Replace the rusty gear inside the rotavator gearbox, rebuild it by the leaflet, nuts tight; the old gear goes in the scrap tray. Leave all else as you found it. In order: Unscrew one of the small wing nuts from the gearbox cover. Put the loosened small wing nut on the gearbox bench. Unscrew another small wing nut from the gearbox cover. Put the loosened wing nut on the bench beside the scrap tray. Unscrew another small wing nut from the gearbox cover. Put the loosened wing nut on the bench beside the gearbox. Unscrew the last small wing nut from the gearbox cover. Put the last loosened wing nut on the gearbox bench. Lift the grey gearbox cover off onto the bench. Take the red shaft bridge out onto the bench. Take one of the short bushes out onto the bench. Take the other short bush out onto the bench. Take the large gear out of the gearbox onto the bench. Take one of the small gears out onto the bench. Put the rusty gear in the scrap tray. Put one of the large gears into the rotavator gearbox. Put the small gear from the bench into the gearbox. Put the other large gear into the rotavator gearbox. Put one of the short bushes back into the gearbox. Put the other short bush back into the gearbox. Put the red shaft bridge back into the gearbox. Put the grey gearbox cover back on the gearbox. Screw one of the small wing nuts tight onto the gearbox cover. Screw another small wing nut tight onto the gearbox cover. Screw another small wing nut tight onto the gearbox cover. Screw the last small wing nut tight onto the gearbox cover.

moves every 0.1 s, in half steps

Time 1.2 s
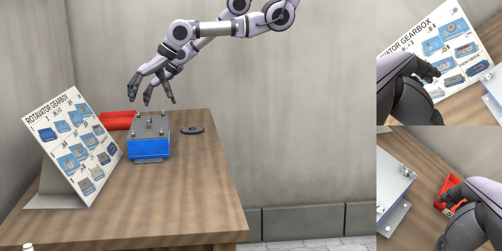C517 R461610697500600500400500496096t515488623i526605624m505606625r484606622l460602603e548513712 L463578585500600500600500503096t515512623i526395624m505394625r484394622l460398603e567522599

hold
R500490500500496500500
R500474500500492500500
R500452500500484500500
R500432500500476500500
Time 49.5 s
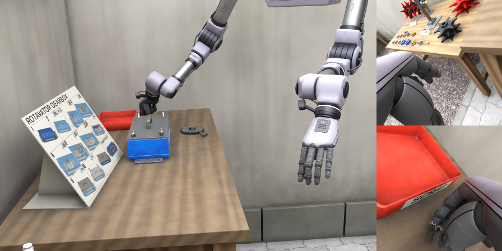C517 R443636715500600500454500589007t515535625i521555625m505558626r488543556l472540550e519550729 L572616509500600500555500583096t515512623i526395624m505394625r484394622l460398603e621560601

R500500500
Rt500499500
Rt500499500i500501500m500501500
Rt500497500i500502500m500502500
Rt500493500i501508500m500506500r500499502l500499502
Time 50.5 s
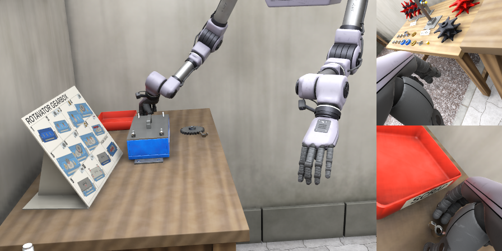C517 R443637715500600500454500589037t515518624i523570625m505571625r489541564l473537558e519550729 L572616509500600500555500583096t515512623i526395624m505394625r484394622l460398603e621560601

Rt500505501
R500498500t500501501i500501500
R499484497t500501500
R500466493
R500442474500492500500t500501500
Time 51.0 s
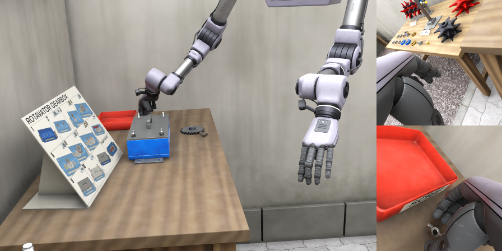C517 R443632713500600500453500588034t515522624i523571625m505571625r489540566l473538559e518549731 L572616509500600500555500583096t515512623i526395624m505394625r484394622l460398603e621560601

R499424450501484498500
R498414430501480498500
R499414421500478500500
R500422407500472500500
R500438397500466500500
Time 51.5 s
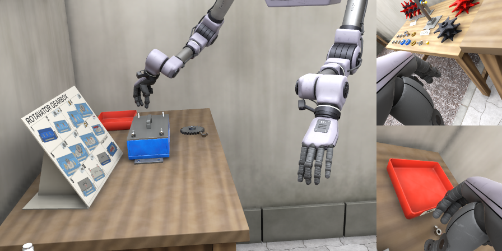C517 R443610693500600501435499576034t515522624i523571625m505571625r489540566l473538559e514545734 L572616510500600500555500583096t515512623i526395624m505394625r484394622l460398603e621560601

R499460387498458499500
R500474379498450499500
R499488376500448500500
R498496375500448500500
R498502377500450500500
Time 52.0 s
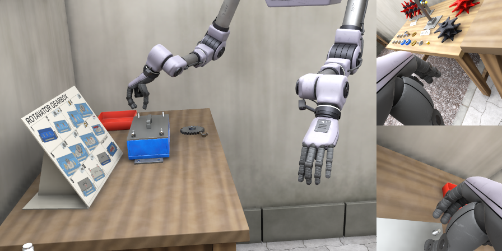C517 R443605664500600500411500545034t515522624i523571625m505571625r489540566l473538559e520557715 L573616509500600500555500583096t515512623i526395624m505394625r484394622l460398603e621560601

R498502377500450500500
R500504379500456500500
R501506377497462501500
R499510376497470501500
R499512380500478500500
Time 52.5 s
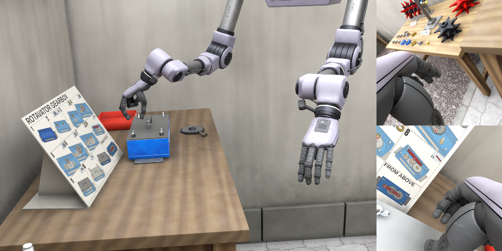C517 R442607628500600500400500506034t515522624i523571625m505571625r489540566l473538559e525563688 L572616509500600500555500583096t515512623i526395624m505394625r484394622l460398603e621560601

R500512390500484500500
R501512403497488501500
R500510426497490501500
R500506452
R500502478500498500500
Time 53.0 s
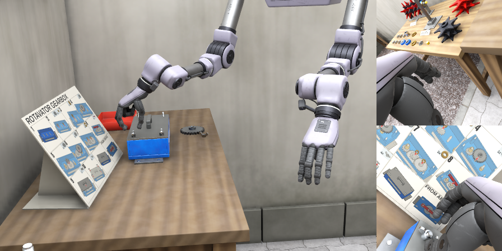C517 R442609608500600500400500497034t515522624i523571625m505571625r489540566l473538559e525560667 L572616509500600500555500583096t515512623i526395624m505394625r484394622l460398603e621560601

hold
hold
hold
hold
R500516500t500503500i500498500m500498500
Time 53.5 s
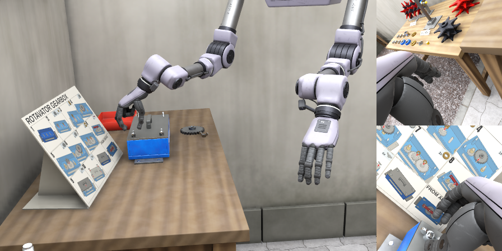C517 R442609607500600500400500497034t515522624i523571625m505571625r489540566l473538559e525559666 L572616509500600500555500583096t515512623i526395624m505394625r484394622l460398603e621560601

R500530500t500506499m500497499
R500534500t501522494i499489498m500489496r500500498l500500498
R500526500t500501500i500498500m500498500r500500501l500500501
R500514500t500499501i500497500m500497501l500500501
R499506502t499491503i500499501m500499502l500500501
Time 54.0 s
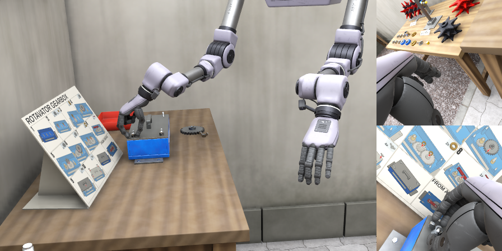C517 R443616607500600500400500497021t515529624i522566625m505565625r489540566l473538560e525559666 L572616509500600500555500583096t515512623i526395624m505394625r484394622l460398603e621560601

Rm500496501
Ri500496500m500495500
Ri500496500m500495500
Rt500498500i500496500m500495500
Ri500496500m500495500
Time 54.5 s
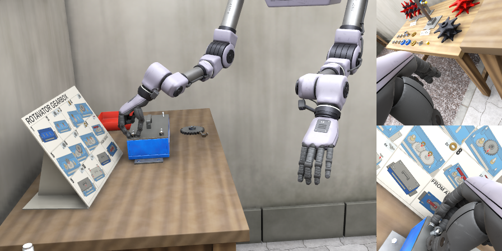C517 R442615607500600500400500497016t515527624i522560625m505558626r489540566l473538560e525559666 L572616509500600500555500583096t515512623i526395624m505394625r484394622l460398603e621560601

Ri500495500m500495500
Ri500495500m500499500
Ri500495500
Ri500495500
Rt501514497i500494498m500493497r500500499
